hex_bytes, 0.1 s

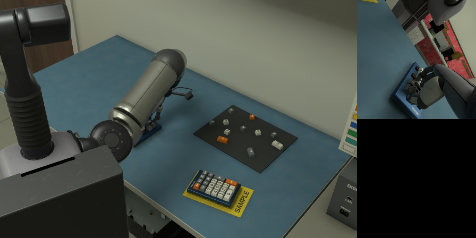R -89 952 1163, -14 99 0, -67 -10 -74, 8, tips 15 25 90, 15 55 92, 5 36 62, -8 34 55. Base. Camera 1787, 1 62 78, 100 -1 0

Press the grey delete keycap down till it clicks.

8017FC8267FB81B7FCE66800800800800800800800800800800800800800800800
